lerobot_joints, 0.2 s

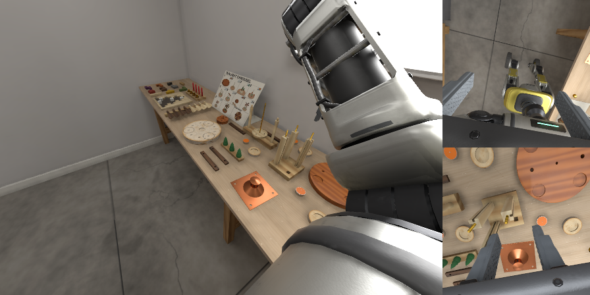R joints 123 22 103 80 54 73 -1, 284 -629 1101, 0 0 -100, -100 3 0, 44. L joints 156 32 -105 85 145 -115 59, 307 152 1406, 0 0 -100, 0 -100 0, 110. Torso joints 488. Base. Head -35 40. Camera 111 -49 1371, 63 -44 -64, -57 -82 0
{"right_j1.pos": 122.6, "right_j2.pos": 21.8, "right_j3.pos": 103.1, "right_j4.pos": 79.9, "right_j5.pos": 54.0, "right_j6.pos": 73.1, "right_j7.pos": -0.7, "right_grip.pos": 40, "left_j1.pos": 155.6, "left_j2.pos": 31.9, "left_j3.pos": -104.9, "left_j4.pos": 85.2, "left_j5.pos": 144.8, "left_j6.pos": -115.0, "left_j7.pos": 58.6, "left_grip.pos": 100, "t1.pos": 488.2, "forward.pos": 0.0, "left.pos": 0.0, "turn_left.pos": 0.0, "pan.pos": -34.9, "tilt.pos": 39.9}

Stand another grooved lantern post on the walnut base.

{"right_j1.pos": 122.7, "right_j2.pos": 21.8, "right_j3.pos": 103.1, "right_j4.pos": 80.0, "right_j5.pos": 54.1, "right_j6.pos": 73.1, "right_j7.pos": -0.8, "right_grip.pos": 40, "left_j1.pos": 155.6, "left_j2.pos": 31.9, "left_j3.pos": -104.9, "left_j4.pos": 85.3, "left_j5.pos": 144.8, "left_j6.pos": -115.0, "left_j7.pos": 58.7, "left_grip.pos": 100, "t1.pos": 488.2, "forward.pos": 16.8, "left.pos": -0.1, "turn_left.pos": 0.0, "pan.pos": -34.8, "tilt.pos": 39.9}
